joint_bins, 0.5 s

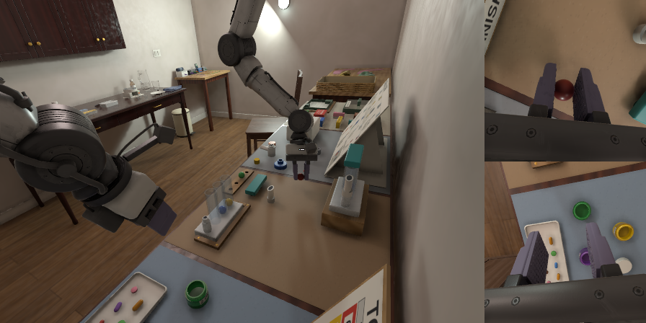R joints -44 73 -45 122 17 -21 152, 8 -313 224, -1 42 -91, 100 2 0, 46. L joints -36 6 -9 90 27 -45 104, 112 158 52, 14 -37 -92, -93 -37 0, 23. Torso joints 670. Base. Camera 295 -486 470, -47 75 -47, 87 49 -8

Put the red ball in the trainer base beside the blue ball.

128 128 128 128 128 128 128 124 98 113 100 172 85 107 130 52 128 128 128 128
